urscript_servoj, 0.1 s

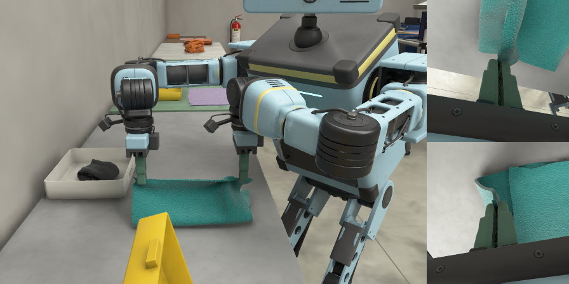R joints 118 36 -87 97 89 -91 102, 535 -165 920, 3 2 -100, -65 -76 -4, 3. L joints 115 11 -84 119 -92 98 -112, 340 -9 920, 2 2 -100, -64 -77 -3, 3. Torso joints 385. Base. Camera 998 605 1330, -63 -70 -34, -74 67 -1
servoj([2.0548, 0.6301, -1.5158, 1.6983, 1.5487, -1.5840, 1.7773]) # right
rq_move(248) # right
servoj([1.9991, 0.1918, -1.4720, 2.0786, -1.6057, 1.7068, -1.9588]) # left
rq_move(248) # left
set_torso([0.385])
set_base([0.000, 0.000, 0.0000])

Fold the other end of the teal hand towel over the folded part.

servoj([2.0266, 0.7653, -1.5162, 1.8344, 1.5382, -1.5530, 1.7694]) # right
rq_move(253) # right
servoj([2.0120, 0.0431, -1.5278, 2.0428, -1.6191, 1.6804, -1.8432]) # left
rq_move(249) # left
set_torso([0.387])
set_base([0.000, 0.000, -0.0002])
